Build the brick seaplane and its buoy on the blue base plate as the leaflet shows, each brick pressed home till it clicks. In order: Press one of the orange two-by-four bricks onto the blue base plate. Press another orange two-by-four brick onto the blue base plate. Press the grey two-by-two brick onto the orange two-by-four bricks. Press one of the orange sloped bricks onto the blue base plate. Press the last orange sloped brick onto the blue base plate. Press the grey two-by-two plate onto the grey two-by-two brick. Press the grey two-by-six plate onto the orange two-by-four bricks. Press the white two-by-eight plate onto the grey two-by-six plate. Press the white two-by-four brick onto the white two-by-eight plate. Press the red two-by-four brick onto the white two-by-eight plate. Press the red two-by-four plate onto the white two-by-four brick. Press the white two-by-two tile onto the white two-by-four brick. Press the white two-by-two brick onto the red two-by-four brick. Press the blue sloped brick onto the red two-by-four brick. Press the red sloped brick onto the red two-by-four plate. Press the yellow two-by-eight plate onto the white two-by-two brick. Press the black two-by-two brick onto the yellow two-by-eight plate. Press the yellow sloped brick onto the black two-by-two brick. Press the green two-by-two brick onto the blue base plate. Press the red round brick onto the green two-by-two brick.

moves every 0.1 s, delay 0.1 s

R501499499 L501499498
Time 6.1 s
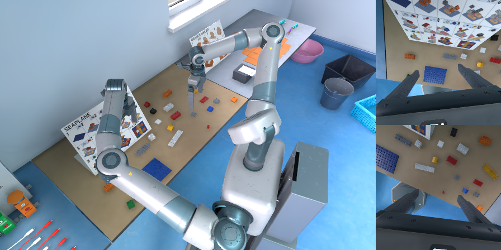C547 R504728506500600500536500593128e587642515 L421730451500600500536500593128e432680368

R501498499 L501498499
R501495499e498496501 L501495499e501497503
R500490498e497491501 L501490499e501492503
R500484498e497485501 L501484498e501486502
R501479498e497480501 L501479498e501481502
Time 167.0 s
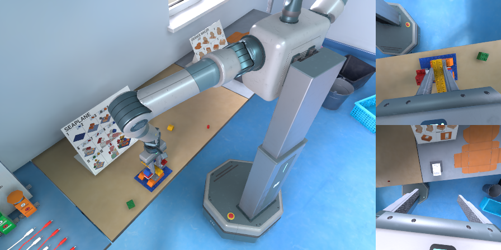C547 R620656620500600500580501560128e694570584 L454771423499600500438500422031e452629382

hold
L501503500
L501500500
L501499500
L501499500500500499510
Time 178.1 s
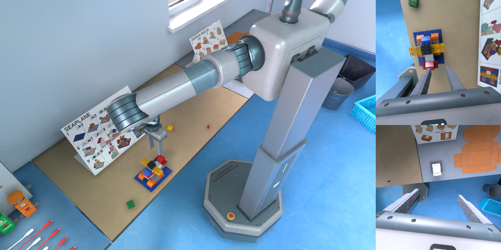C547 R619656620500600500580500560128e694570584 L454762449500600500420500560047e447636388

L522519583501496500500
L522521582501496500500e477544581
L522523582501496500500e483543584
L521526581500496501500e489542585
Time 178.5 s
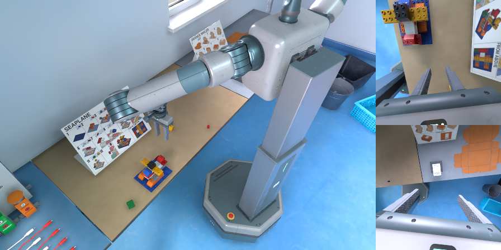C547 R619656620500600500580500560128e694570584 L460768476500600500417500556047e437651411

L520527578500497501500e496540581
L517528565500497501500e501535569
L514525549501498500500
L509518529
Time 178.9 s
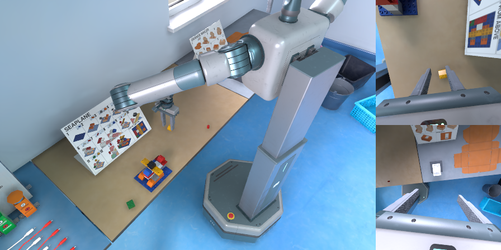C547 R619656620500600500580500560128e695570584 L466777501500600499415500553047e434664438

hold
hold
hold
hold
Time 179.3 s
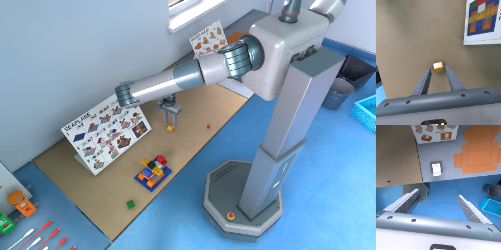C547 R620656620500600500580500560128e695570584 L468782509500600500414500552047e435668445

hold
L500511499500497500500
L499521499500494500500
L499523499
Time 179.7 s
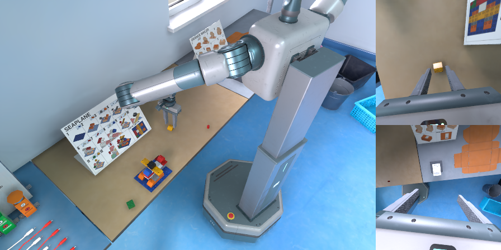C547 R620656620500600500580500560128e695570584 L468784509500600500414500550047e435669445

L499516499
L500508499
L500503499501499500460
L500501500501499500460
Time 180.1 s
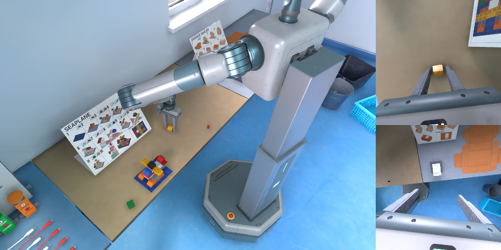C547 R619656620500600500580500560128e695570584 L467789509500600500412500547047e437672446

L500500499500500500467
hold
L500499499
L500497499
L500493497
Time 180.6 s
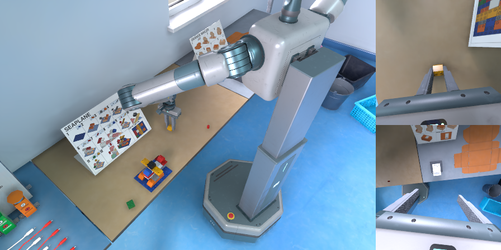C547 R620656620500600500580500560128e695570584 L467789509500600500412500547030e437672446

L496481483500501500500
L492469465500502500500
L487462445500503500500
L485461431500504500500e496457432
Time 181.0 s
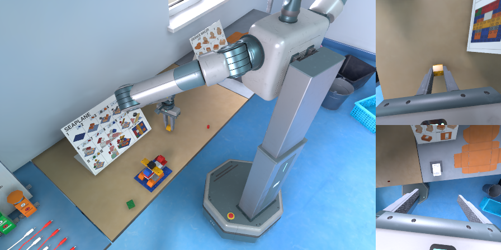C547 R619656620500600499580501560128e695570584 L466783503500600500412500548030e436669441

L483463423500505500500e502454424
L482465420500505499500e508451423
L482467419500505499500
L482469418500505499500
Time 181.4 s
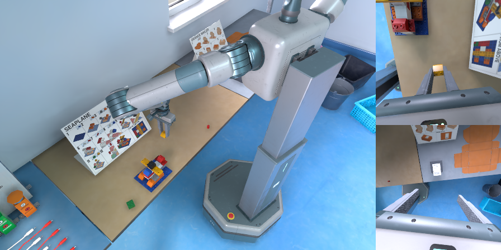C547 R619656619500600500580500560128e695570584 L460771478500600500415499553030e436654418

L482472418500506500500
L482474417500506500500
L481478416499506500500
L481483418499505500500
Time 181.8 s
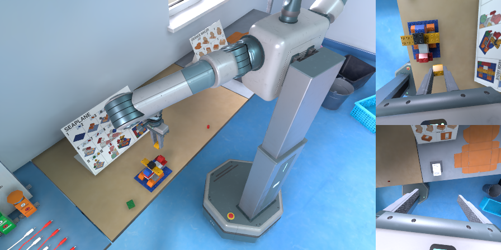C547 R619656620500600500580500560128e695570584 L454762452500600501419500558030e445639392

L484493430499504500500
L488503446500503500500
L493506467
L496504483500501501500
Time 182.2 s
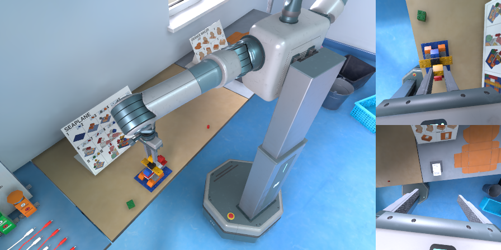C547 R620656619500600500580500560128e694570584 L450760430501600500422500562030e456627378

hold
hold
hold
hold
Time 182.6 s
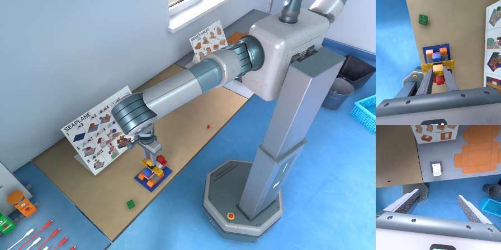C547 R619656620500600500580500560128e694570584 L449761427500600500422500562030e457626376

L502503499
L502505499500501500500
L502505500
L502503501
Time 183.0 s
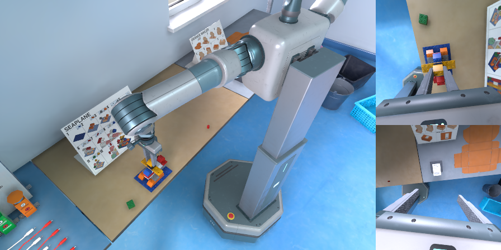C547 R619656620500600500580500560128e694570584 L449762427500600500422500563030e456626377

L502501500500500500500
L502501499
L501501498
L499501498
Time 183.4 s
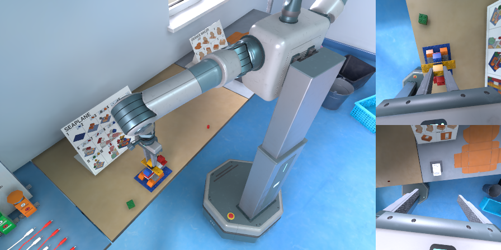C547 R619656620500600500580500560128e694570584 L449762427500600500422499563030e456627377

L499501500
L499501501
L500501502
L501502501
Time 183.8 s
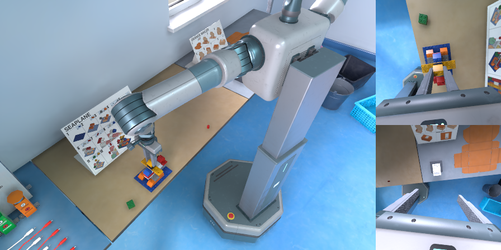C547 R620656620500600500580500560128e694570584 L449762427500600500422500563030e456627377

L502506501
L501510500
L501511500
hold
hold
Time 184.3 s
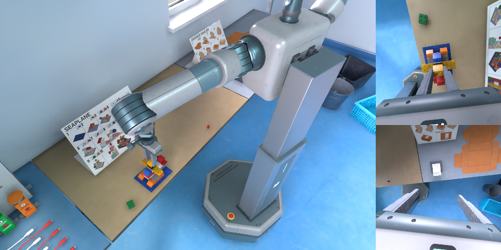C547 R620656620500600500580501560128e694570584 L449762427500600500422500563030e456627378

hold
L501505500
L501500500
L501500500500499500500
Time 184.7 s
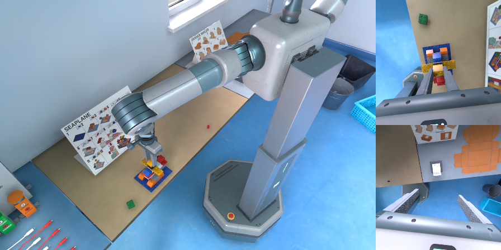C547 R620656620500600499580501560128e694570584 L449762427500600500422500563030e456627378

L501501500
L501501501
L502501502
hold
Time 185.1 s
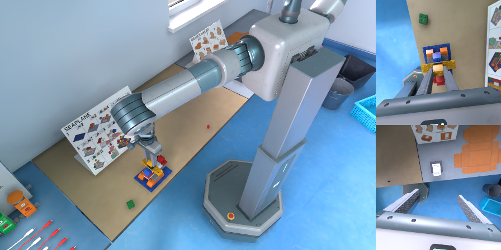C547 R619656620500600500580500560128e694570584 L449763427500600500422500562030e456627377

hold
L502500499
L502501497
hold
L501501497
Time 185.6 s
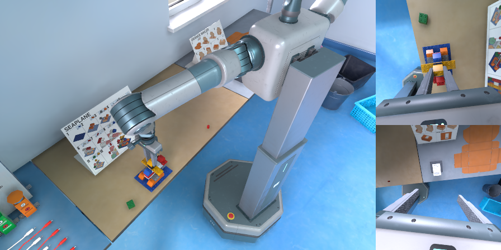C547 R619656620500600500580500560128e694570584 L449763428500600500422500562030e456627378

L500501498
L498501498
hold
hold
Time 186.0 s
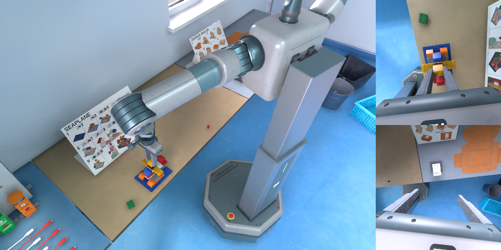C547 R620656620500600500580500560128e694570584 L450763427500600500422500562030e456627378

L499501500
L499501501
hold
hold
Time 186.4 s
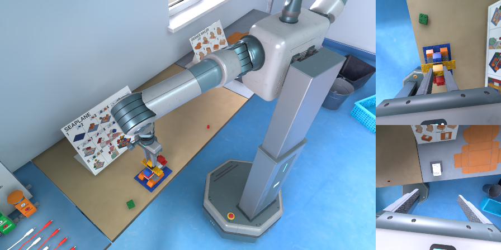C547 R619656620500600500580500560128e694570584 L449763427500600500422500562030e456627378

L501501501
L502501501
hold
L503502501
L502507500
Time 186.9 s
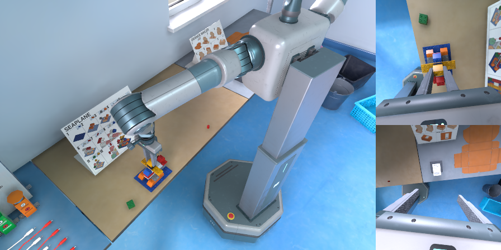C547 R619656620500600500580500560128e694570584 L449763427500600499422500562030e455627378

L502511499
L502512499
hold
hold
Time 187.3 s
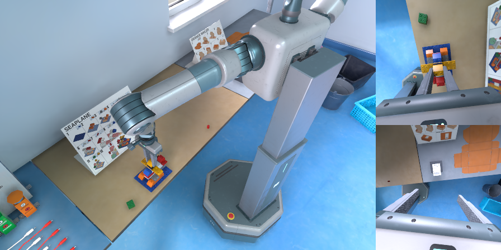C547 R620656620500600500580500560128e694570584 L449763428499600500422500562030e455627378

hold
hold
L501504499
L501500499
L501499499
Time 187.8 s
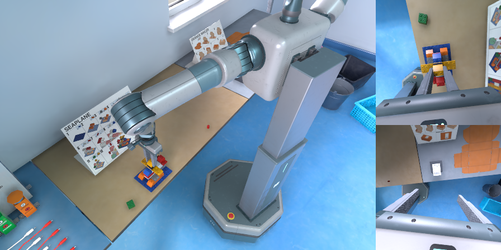C547 R620656620500600499580501560128e694570584 L449763428499600500422500562030e455627378

L501499499500500499511
hold
L501498500
L501486500e508494490
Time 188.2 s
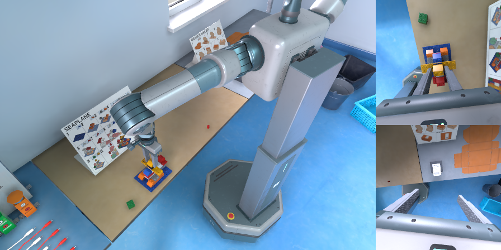C547 R619656620500600500580500560128e694570584 L449763427500600500422500562041e455627378

L500475497501498501500
L494471486501490501500
L486476472500478501500
L477493455500464500500
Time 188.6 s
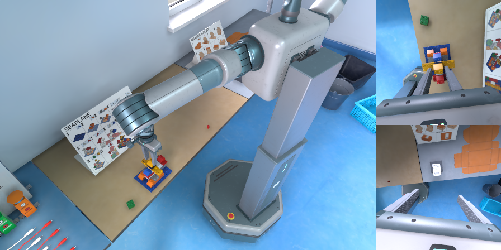C547 R619656620500600500580500560128e694570584 L449758426500600500420500560041e459624374

L469512442500452500506
L464528434500446500500e502504498
L462538432500445500500e494513504
L465544435500448501500e486519512
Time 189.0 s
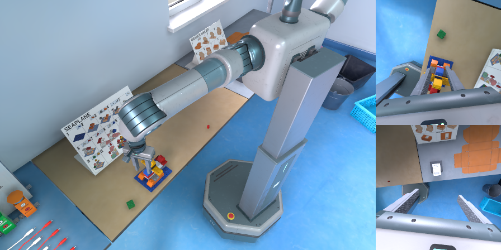C547 R620656620500600500580501560128e694570584 L440759410500600500402500518047e464621370

L468547440500452501500e478524520
L474546451499461501500e473527528
L479541463499471501500e472529531
L486530477499482502500
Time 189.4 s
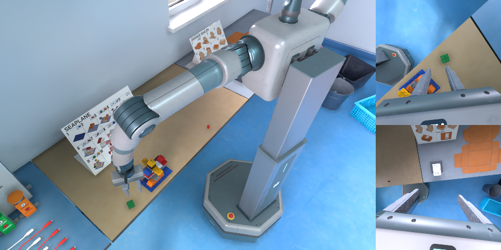C547 R619656619500600500580500560128e694570584 L430774391501600501407502463047e458628375

hold
hold
hold
L501500498
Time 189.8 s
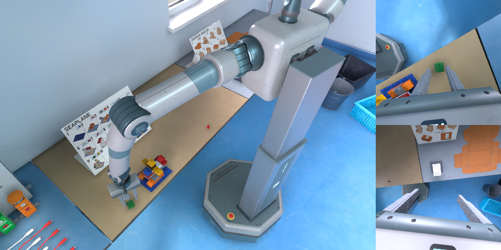C547 R619656620500600500580500560128e694570584 L427782385500600500414500449047e452633381

hold
hold
hold
L499509499
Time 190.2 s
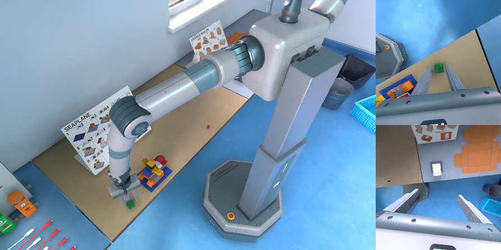C547 R619656620500600500580500560128e694570584 L427782385500600500414500449047e452634381

L498518499500499499500
L498520499
L498515499
L500508498
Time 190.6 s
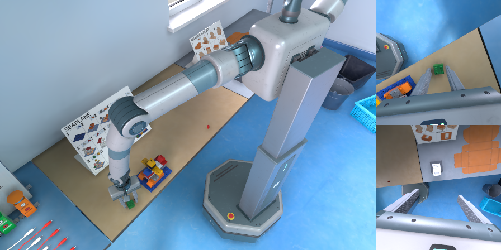C547 R619656619500600500580500560128e694570584 L426786385501600500414501449047e450637385

L501503498499500501460
L501500499500500501460
L501499500500500501460
L501499500500500500490
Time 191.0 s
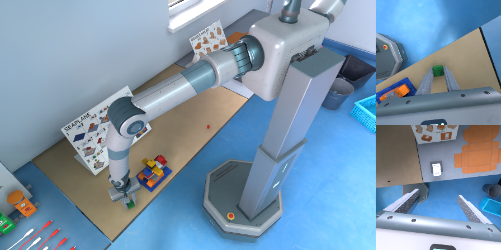C547 R619656620500600500580500560128e694570584 L426788385500600500414500448031e448639387

L501499500500500500490
L501497500500500500490
L501493501
L503482504500499500500
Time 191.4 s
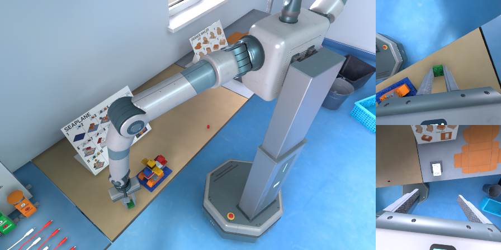C547 R619656620500600500580500560128e694570584 L426788385500600500414500448030e448639387

Re499499500 L504471507e511476483
L505463509500498500500
L508454519500497500500
L511445532500495500500
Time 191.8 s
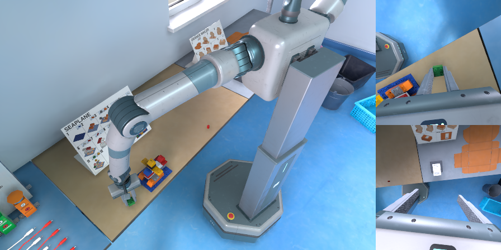C547 R619656619500600500580500560128e694570584 L427782386501600500415500447030e452634382

L516443545500493500500
L520445555500492500500
L524451563500490500500
L526458570500489500500
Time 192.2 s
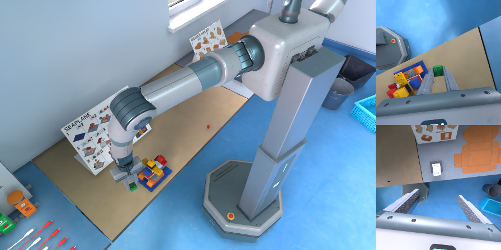C547 R619656620500600500580500560128e694570584 L431765399500600499419500442030e457620376

L528467574500488500500
L529477577501488500500
L529492577501488500500
L529509575501488500500
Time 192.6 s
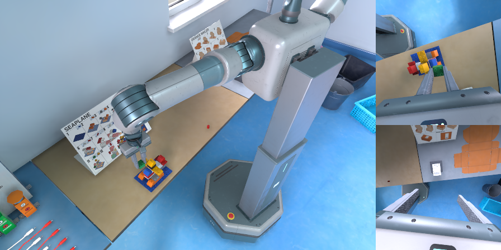C547 R619656620500600500580500560128e694570584 L439753422500600499427500432030e458618376

L525531565500490500500
L519552549500492500500
L513564531
L508565516
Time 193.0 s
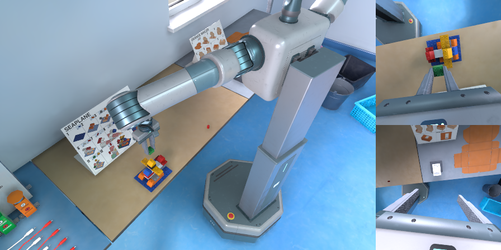C547 R619656620500600500580500560128e694570584 L447761444501600499435500424030e449632386

L504556506
L502544501
L502530500e495520515
Le496509510
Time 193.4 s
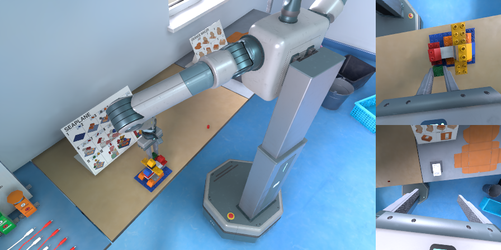C547 R619656620500600500580500560128e694570584 L448780448501600499437500423030e444646395

L501507500
hold
hold
hold
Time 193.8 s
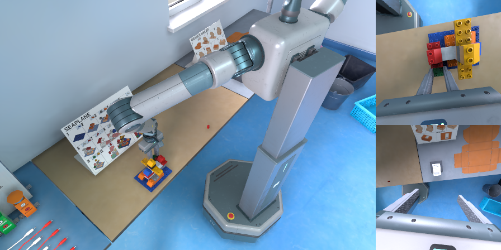C547 R619656620500600500580500560128e694570584 L448784448501600499437500423030e443649398

L503501497501499500500
L505503496
L505504495
L503503497
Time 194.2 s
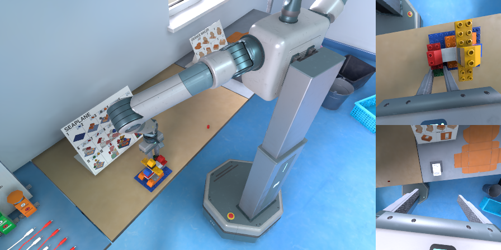C547 R619656620500600500580500560128e694570584 L449785447501600500437500422030e443649398

L503502499
hold
hold
L502500498
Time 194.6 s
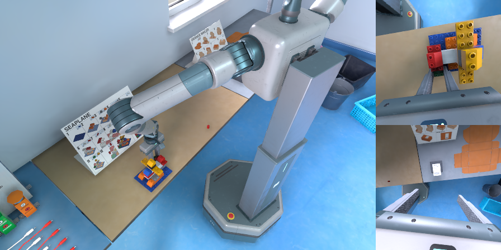C547 R619656620500600500580500560128e694570584 L450786447500600500437500422030e443649398

L500500498
L499500498
L498500499
L499500501
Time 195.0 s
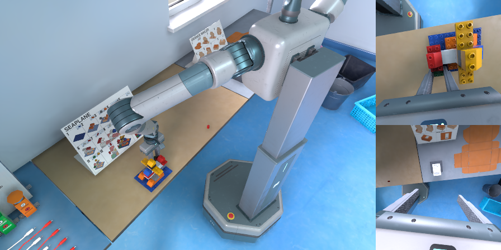C547 R619656620500600500580500560128e694570584 L450786447501600500437501422030e443649398

L501500502
L502501502
L502505501
L502509499
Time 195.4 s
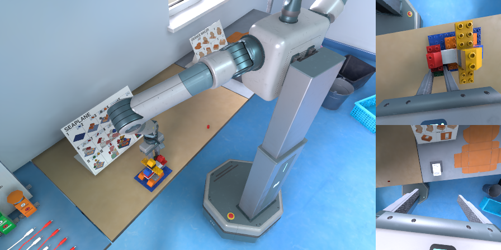C547 R619656620500600500580500560128e694570584 L449786447500600500437500422030e443650398

L502509499500500500500
hold
hold
hold
L501503499
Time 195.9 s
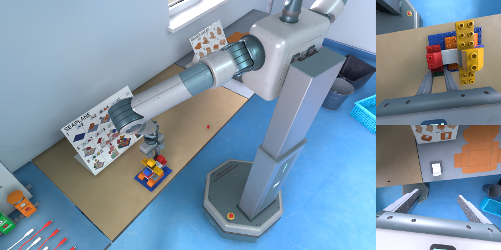C547 R620656620500600500580501560128e694570584 L449787447500600500437500422030e443650398

L501500499
L501499499
L501499499500500500510
L501499499500500500508
hold
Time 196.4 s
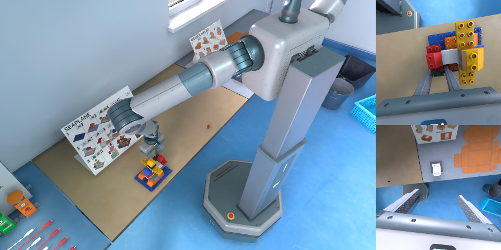C547 R619656620500600500580500560128e694570584 L449787447500600500437500422040e443650398

hold
L500497500
L500488500
L500476500
L500461499
